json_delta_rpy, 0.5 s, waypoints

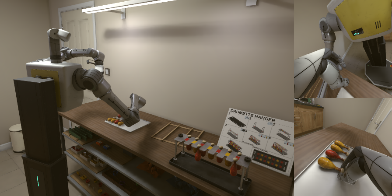R 580 -193 20, -29 10 -95, 31 95 0, 6, tips 16 35 134, 17 66 136, 6 47 76, -11 44 67. L 373 -67 388, 0 0 -100, 79 61 0, 35, tips 14 -25 134, 25 -77 136, 7 -76 135, -11 -44 71. Base. Camera -832 -964 691, 89 36 -27, 38 -92 2

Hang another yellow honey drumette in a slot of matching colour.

{"right": {"position": {"x": -2.5, "y": 0.2, "z": 26.4}, "rotation": {"roll": -7.0, "pitch": -20.6, "yaw": 1.3}, "grip": 0.00, "thumb": {"thumb_x": 0.0, "thumb_y": 9.1, "thumb_z": -2.4}, "index": {"index_x": 0.9, "index_y": -7.3, "index_z": -2.3}, "middle": {"middle_x": 0.1, "middle_y": 0.1, "middle_z": -5.6}, "ring": {"ring_x": 0.0, "ring_y": 1.1, "ring_z": -4.4}}, "left": {"position": {"x": -0.1, "y": -0.1, "z": 0.1}, "thumb": {"thumb_x": -0.5, "thumb_y": -0.2, "thumb_z": 0.0}, "ring": {"ring_x": 0.0, "ring_y": 0.2, "ring_z": -0.8}}}
